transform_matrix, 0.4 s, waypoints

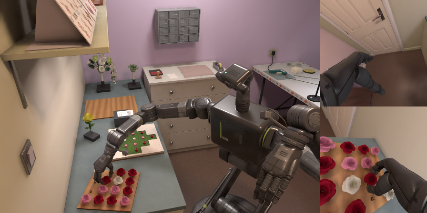R 625 -390 45, -1 0 -100, 100 6 -1, 40, tips 15 17 124, 24 71 125, 6 73 126, -10 40 66, -21 39 60. L 454 330 420, 0 0 -100, -100 0 0, 96, tips 15 12 123, 21 -106 124, 4 -106 125, -13 -107 122, -28 -104 102. Base. Camera 1027 518 973, -58 -66 -48, -75 67 -3
right matrix: -0.058 0.998 -0.014 0.625 0.998 0.058 -0.002 -0.390 -0.001 -0.014 -1.000 0.045; gripper: 0.040; thumb: 0.015 0.017 0.124; index: 0.024 0.071 0.125; middle: 0.006 0.073 0.126; ring: -0.010 0.040 0.066; little: -0.021 0.039 0.060
left matrix: 0.001 -1.000 0.000 0.454 -1.000 -0.001 0.001 0.330 -0.001 0.000 -1.000 0.420; gripper: 0.096; thumb: 0.015 0.012 0.123; index: 0.021 -0.106 0.124; middle: 0.004 -0.106 0.125; ring: -0.013 -0.107 0.122; little: -0.028 -0.104 0.102
base: 0.000 0.000 0.000

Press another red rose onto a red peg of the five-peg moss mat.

right matrix: -0.058 0.998 -0.002 0.625 0.998 0.058 0.004 -0.390 0.004 -0.002 -1.000 0.045; gripper: 0.023; thumb: 0.016 0.024 0.123; index: 0.024 0.068 0.125; middle: 0.006 0.069 0.124; ring: -0.010 0.040 0.063; little: -0.021 0.039 0.057
left matrix: 0.000 -1.000 -0.003 0.454 -1.000 0.000 -0.002 0.329 0.002 0.003 -1.000 0.420
